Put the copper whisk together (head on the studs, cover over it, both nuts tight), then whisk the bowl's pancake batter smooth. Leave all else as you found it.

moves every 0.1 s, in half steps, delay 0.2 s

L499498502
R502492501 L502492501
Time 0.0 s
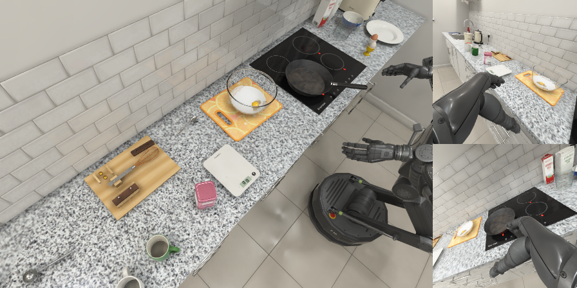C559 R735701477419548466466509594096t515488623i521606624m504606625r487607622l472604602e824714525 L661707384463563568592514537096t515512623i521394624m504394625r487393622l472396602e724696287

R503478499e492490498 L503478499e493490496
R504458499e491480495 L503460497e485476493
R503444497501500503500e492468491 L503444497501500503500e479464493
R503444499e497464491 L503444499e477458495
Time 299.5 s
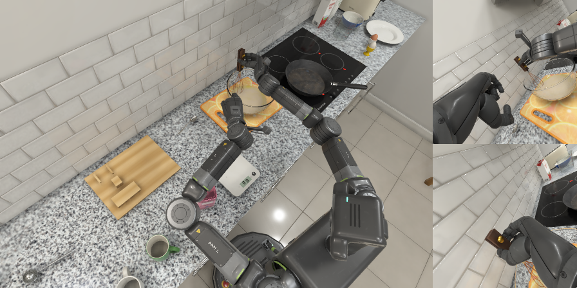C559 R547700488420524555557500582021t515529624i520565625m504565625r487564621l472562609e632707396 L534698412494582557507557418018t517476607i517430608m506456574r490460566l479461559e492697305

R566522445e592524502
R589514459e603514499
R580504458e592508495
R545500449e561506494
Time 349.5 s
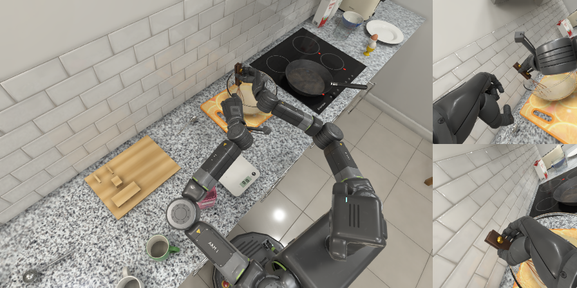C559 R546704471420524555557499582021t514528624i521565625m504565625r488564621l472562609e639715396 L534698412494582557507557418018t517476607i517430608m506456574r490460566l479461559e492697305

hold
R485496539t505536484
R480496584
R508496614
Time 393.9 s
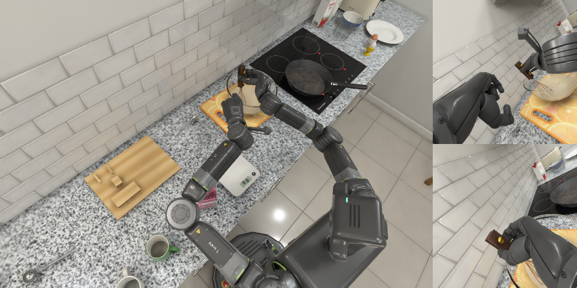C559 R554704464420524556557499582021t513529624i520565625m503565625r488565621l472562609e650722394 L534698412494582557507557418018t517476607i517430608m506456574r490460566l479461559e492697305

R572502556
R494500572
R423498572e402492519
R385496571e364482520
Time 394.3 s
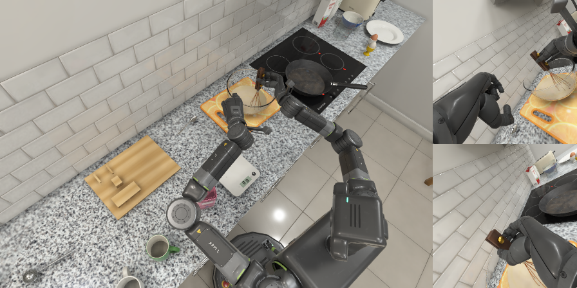C559 R572705470420524555557500582021t514528624i520565625m504565625r488564621l472562609e661721393 L534698412494582557507557418018t517476607i517430608m506456574r490460566l479461559e492697305

R381494571e354472511
R402492570e361464500
R471490571e418466499
R547486563e493476502
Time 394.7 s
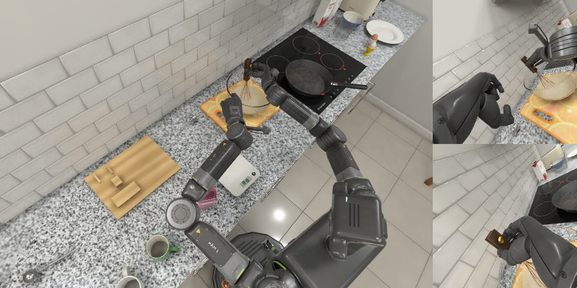C559 R552705485420524555556500583021t514528624i520565625m504565625r488564621l472562609e635717395 L533698412494582557508557418018t517476607i517430608m506456574r490460566l479461559e492697305

R610490537e569498507
R630494499e616514503
R621496448e639526491
R593496410e634524481
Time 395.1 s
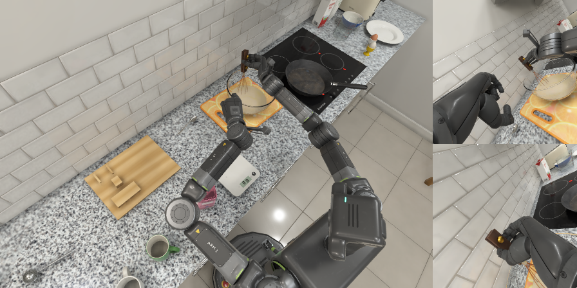C559 R561704495420524555557500582021t515528624i520565625m504564625r488563621l472562609e644715396 L534698412494582557507557418018t517476607i517430608m506456574r490460566l479461559e492697305

R545498384e601522478
R496502392e548518486
R430502449e463512505
R381500513e387502519
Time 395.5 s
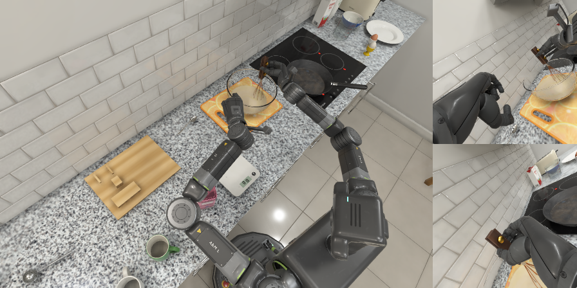C559 R577704479420524555557500582021t515528624i520565625m504564625r488563621l472562609e664720392 L534698412494582557507557418018t517476607i517430608m506456574r490460566l479461559e492697304

R348500549e338488520
R347498552e330476507
R382490509e377480497
R434486443e453502496
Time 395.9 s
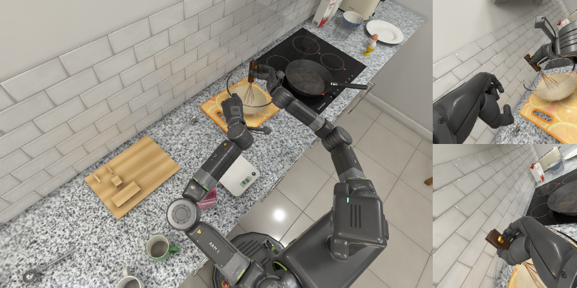C559 R556706482420524555557500582021t515528624i520565625m504564625r488563621l472562609e639718395 L533699413494582557508557418018t517476607i517430608m506456574r490460566l479461559e492697305

R499486397e532522498
R551492386e580530498
R593496412e608524496
R617500447e624514491
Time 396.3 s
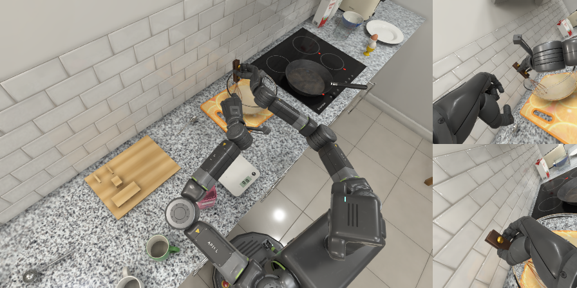C559 R546704471420524555557499582021t514528624i520565625m504565625r488564621l472562609e640720394 L534698412494582557507557418018t517476607i517430608m506456574r490460566l479461559e492697305

R619502496e616502486
R608498538e593490485
R573496548
R537496530
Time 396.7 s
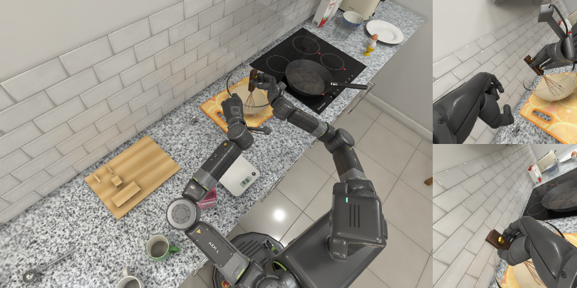C559 R567704464420524555557500582021t514528624i520565625m504565625r488564621l472562609e661721392 L534698412494582557507557418018t517476607i517430608m506456574r490460566l479461559e492697305

hold
hold
hold
hold
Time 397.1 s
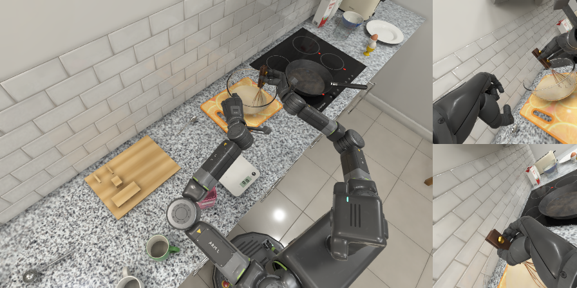C559 R574704470420524555557500582021t514528624i520565625m504565625r488564621l472562609e664721392 L534698412494582557507557418018t517476607i517430608m506456574r490460566l479461559e492697305

hold
R503496497
R504496495
R504496495
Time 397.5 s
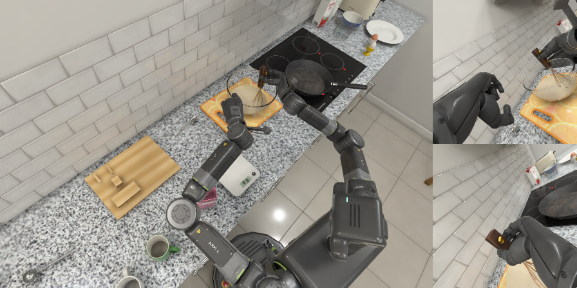C559 R574704470420524555557500582021t515528624i520565625m504565625r488564621l472562609e665721392 L534698412494582557507557418018t517476607i517430608m506456574r490460566l479461559e492697305

hold
hold
hold
R493496502
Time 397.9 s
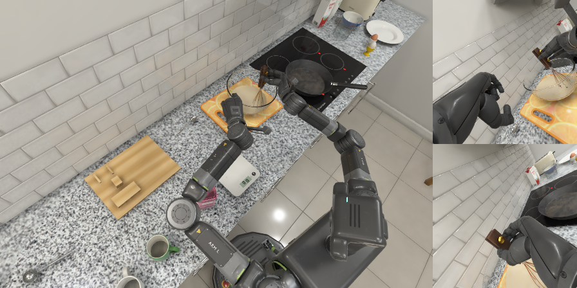C559 R575704470420524555557500582021t515528624i520565625m504565625r488564621l472562609e665721392 L534698412494582557507557418018t517476607i517430608m506456574r490460566l479461559e492697305

R457496524
R417498551
R388500568e368488521
R383500572e360474512
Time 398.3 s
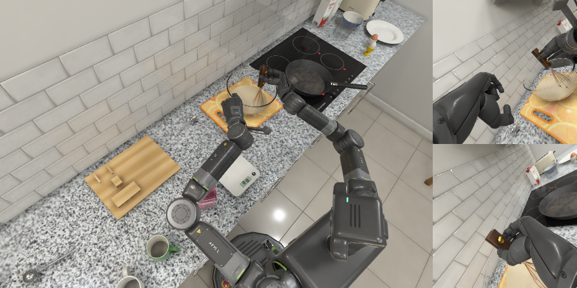C559 R571704473420524555557500582021t515528624i520565625m504565625r488563621l472562609e656721394 L534698412494582557507557418018t517476607i517430608m506456574r490460566l479461559e492697305

R393496573e358464504
R457492570e410466499
R533490567e481474500
R604488543
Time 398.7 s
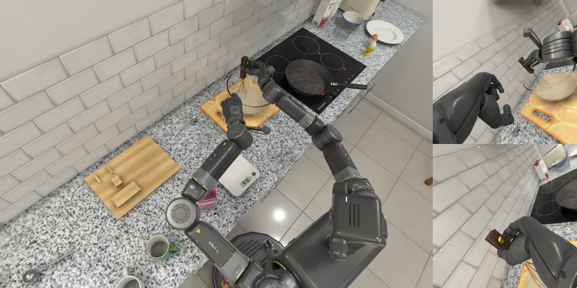C559 R549705488420524555556500583021t515528624i520565625m504565625r488563621l472562609e632715395 L533698412494582557508557418018t517476607i517430608m506456574r490460566l479461559e492697305

R634492509
R626498458
R602496417e640524481
R555498387e612516479
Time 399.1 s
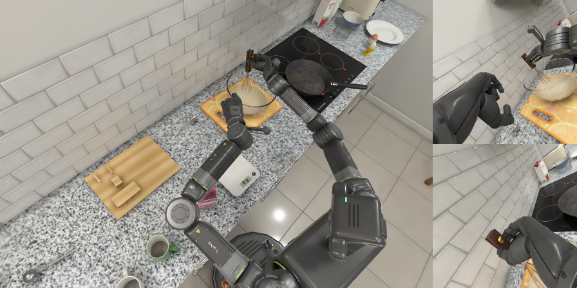C559 R568704495420524555557500582021t515528624i520565625m504564625r488563621l472562609e649717395 L534698412494582557507557418018t517476607i517430608m506456574r490460566l479461559e492697305

R509500385
R443504436
R391502501
R356500545e349492521
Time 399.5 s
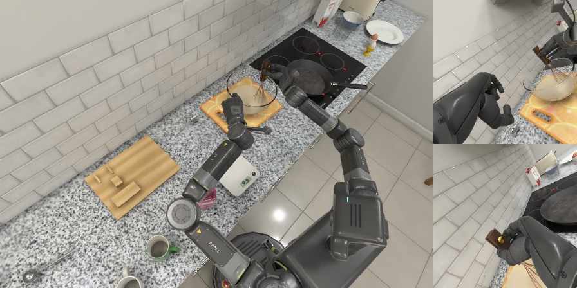C559 R577704475420524555557500582021t515528624i520565625m504564625r488563621l472562609e663720392 L534698412494582557507557418018t517476607i517430608m506456574r490460566l479461559e492697304

R348496555e335474511
R374492521e368476500
R423488457e439498495
R486486405t502536484m500491497r500497499e518520497
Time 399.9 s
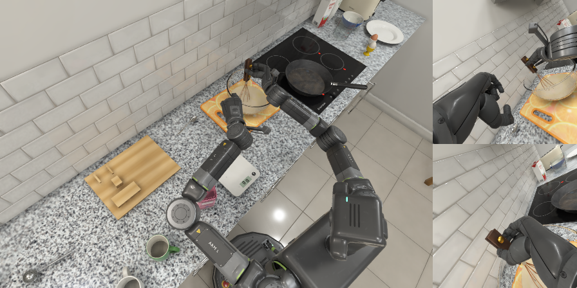C559 R551705484420524555557500582021t515528624i520565625m504564625r488563621l472562609e635717395 L533699413495582557508557418018t517476607i517430608m506456574r490460566l479461559e492697305

R542488385e574528498
R585496403e604528495
R616500438e624514491
R622502486e622502486
